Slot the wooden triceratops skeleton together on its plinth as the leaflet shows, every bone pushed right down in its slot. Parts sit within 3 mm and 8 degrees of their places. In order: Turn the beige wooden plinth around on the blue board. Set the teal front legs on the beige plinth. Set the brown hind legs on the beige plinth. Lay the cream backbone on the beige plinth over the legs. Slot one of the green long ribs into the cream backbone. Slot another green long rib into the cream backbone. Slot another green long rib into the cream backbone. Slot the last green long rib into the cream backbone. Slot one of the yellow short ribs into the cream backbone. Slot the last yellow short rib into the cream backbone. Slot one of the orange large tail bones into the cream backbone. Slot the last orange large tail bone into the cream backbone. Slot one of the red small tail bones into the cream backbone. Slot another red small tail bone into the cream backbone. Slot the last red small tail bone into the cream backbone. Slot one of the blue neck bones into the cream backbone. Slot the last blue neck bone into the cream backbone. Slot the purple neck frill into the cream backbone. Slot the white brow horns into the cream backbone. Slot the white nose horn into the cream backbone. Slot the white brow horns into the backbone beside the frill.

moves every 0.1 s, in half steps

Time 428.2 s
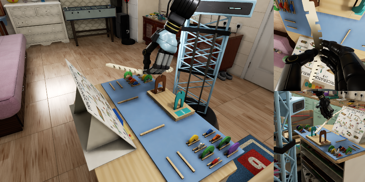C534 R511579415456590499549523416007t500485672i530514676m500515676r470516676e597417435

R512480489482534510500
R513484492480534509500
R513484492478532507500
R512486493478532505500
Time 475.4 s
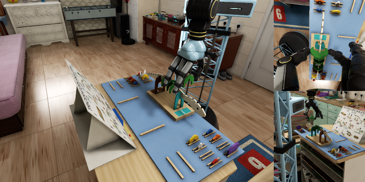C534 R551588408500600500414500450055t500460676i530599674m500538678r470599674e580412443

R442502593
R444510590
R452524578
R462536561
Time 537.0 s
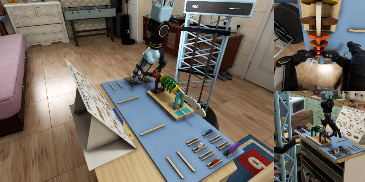C534 R518613466494598518411502455020t500475659i530595676m500518660r470595676e544432445

Rt500501500m500499500
Rt500499500m500501500
hold
Rt500498500m500502500
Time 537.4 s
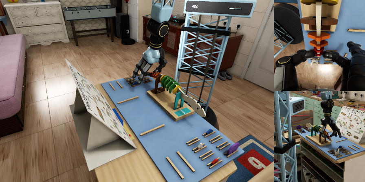C534 R518613466494598518411502455021t500475659i530595676m500519660r470595676e544432445

Rt500497500i500507497m500504500r500507497
Rt500496500i500516491m500506500r500516491
Rt500498500i500517491r500517491
Rt500499499i500516490r500516490
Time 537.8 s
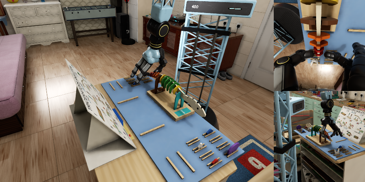C534 R518613466494598518411502455030t500472658i530611668m500525660r470610668e544432445

Ri500514490r500514490
R500490500t500499500i500511491m500502500r500511491
R501470498t500495500i500508493m500505500r500508493
R504450486t500493500m500507500
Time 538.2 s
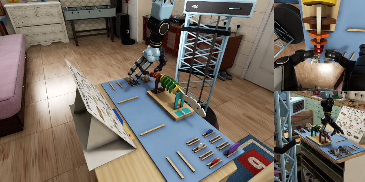C534 R518610466494598517411502455035t500470658i530623658m500528660r470623658e545430446

R511442469
R520446446r500501499
R528454423498502499500
R534464407
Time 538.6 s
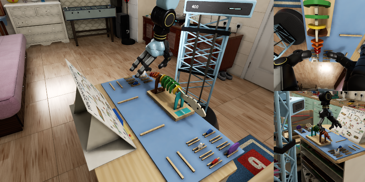C534 R523599454494598516410502456044t500465657i530624657m500532660r470624657e557420445

R537476402
R539486399500502500500
R538492398
R538496398
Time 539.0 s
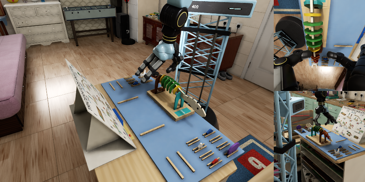C534 R530596433494598517410502457044t500465658i530624657m500532660r470624657e572420439

R538498398e564520463
R538502398497502501500e562524464
R536506400e553528465
R535510401
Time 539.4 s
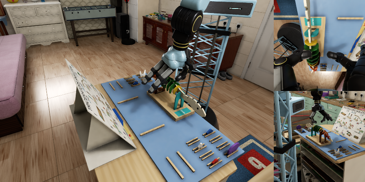C534 R537597413494599516409501458044t500465658i530624657m500532660r470624657e584425431

R535512401498502499500
R536514400
R535518401
R535520401497502501500
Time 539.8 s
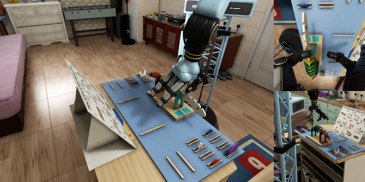C534 R544600393495599516409502459044t500465658i530624657m500532660r470624657e592433425

R535522401
R535524401
R537526402
R534528403497502501500
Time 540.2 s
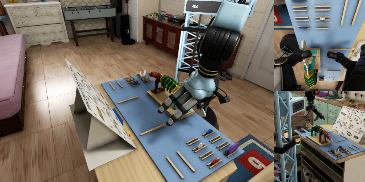C534 R551605373494599515409501460044t500465658i530624657m500532660r470624657e599444418

R536532404
R535536406497502501500
R535540406497502501500
R532542406
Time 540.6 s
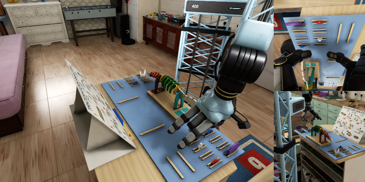C534 R558612353494599515408500461044t500465658i530624657m500532660r470624657e603458413

R532548411496502500500
R528552420
R522556433496502500500
R513554454497502501500
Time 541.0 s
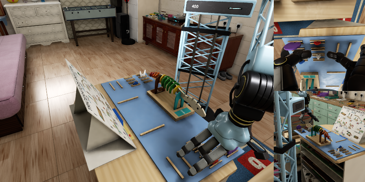C534 R564623338494599514407500462044t500465658i530624657m500532660r470624657e604477409

R504550479
R499536494
R499518502
hold
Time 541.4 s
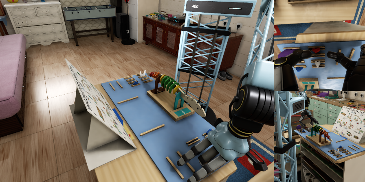C534 R564629336494599514407500463044t500465658i530624657m500532660r470624657e603485408

hold
hold
R498514503
R496526507500502500500
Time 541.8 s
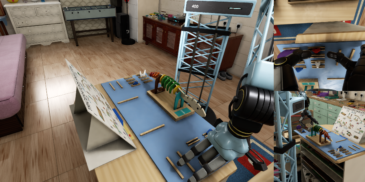C534 R564630337494599513407499463044t500465658i530624657m500532660r470624657e603486408

R496530507
R498522503
hold
hold
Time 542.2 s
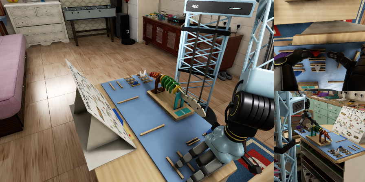C534 R563634337494599513407499464044t500465658i530624657m500532660r470624657e602489408

R500500500
Rt500499500m500498499
Rt500502500m500495499
Rm500495500
Rt500504500m500495500
Rt500506500m500495500
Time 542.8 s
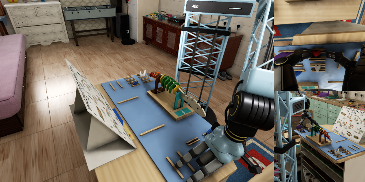C534 R563634337494599513407499464037t500467657i530624657m500528660r470624657e602489408

Rm500495500
Rt500504500m500495500
Rt500503500m500495500
Rt500503500m500495500
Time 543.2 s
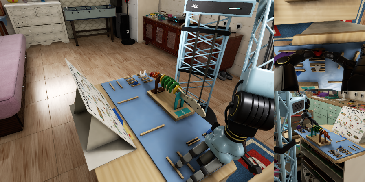C534 R563634337494599513407499464027t500472658i530624657m500522660r470624657e602489408

Rt500504500m500495500
Rt500504500m500495500
Rt500500499m500499500
Rt500501498i500499502m500497498r500499502
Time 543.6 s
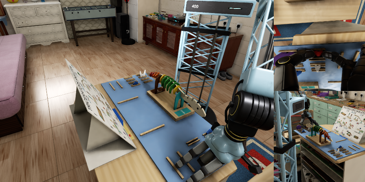C534 R563634337494599513407499464021t500474658i530624657m500518660r470624657e602489408

Rt500502498i500496504m500496497r500496504
R500498500i500493506r500493506
R500488500t500504499i500493506m500495498r500493506
R499474502i500492506r500492506
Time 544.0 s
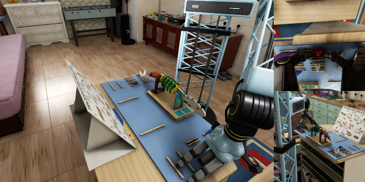C534 R563633337494599513407499464021t500474658i530618663m500518659r470618663e602489408

R498452506t500505499i500492506m500494498r500492506
R495436516t500505498i500492506m500493497r500492506
R486426536t500506498i500492505m500492497r500492505e511412512
R477424557i500492505r500492505e508400517
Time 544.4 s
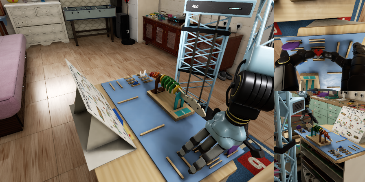C534 R562620342494599513407499463020t500474658i530608670m500518660r470608670e604476409

R474428574e503398521
R470436583i500493504m500491496r500493504
R466448590
R463454593
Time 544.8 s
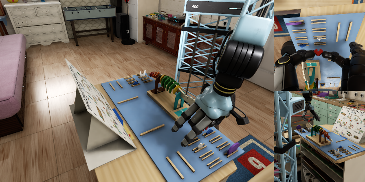C534 R556608359494599512407499464020t500475658i530601674m500518660r470601674e603455414

R464462596503498499500i500497501r500497501
R466466597
R465470599i500497501r500497501
R464474600i500496501r500496501
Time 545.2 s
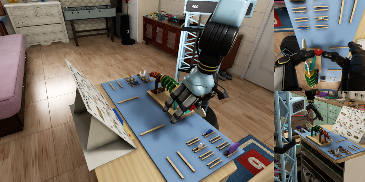C534 R549602379494599513407500463020t500475658i530597675m500518660r470597675e598441420

R462476602
R462478602501500498500
R464480600
R462482602
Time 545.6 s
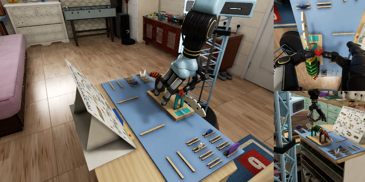C534 R542598399495599512407500463020t500475658i530594676m500518660r470594676e590430427

R464484600
R464486600
R462488599
R462490602
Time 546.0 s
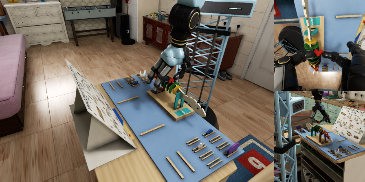C534 R535595419495599513407500463020t500475658i530594676m500518660r470594676e581422434

R461492604
R463494605
R462498602
R462500602
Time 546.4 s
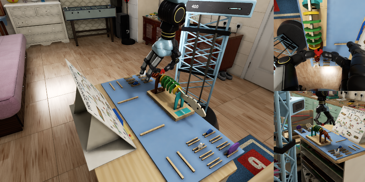C534 R528594440495599513407500463020t500475658i530594676m500518660r470594676e569417443

R462504602
R462508602
R462518602
R464526596
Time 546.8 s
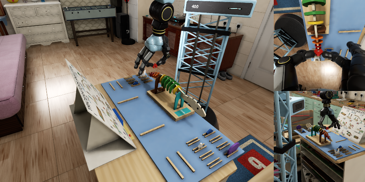C534 R520597461495599513407500463020t500475658i530594676m500518660r470594676e554415452

R470536579
R478544560
R485548533
R495546516
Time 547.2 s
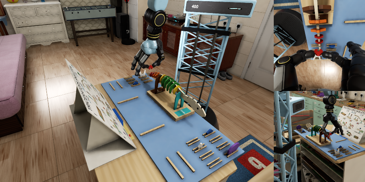C534 R516605471496599513407501463020t500475658i530594676m500518660r470594676e539422457

R498528503
hold
R500500500
hold
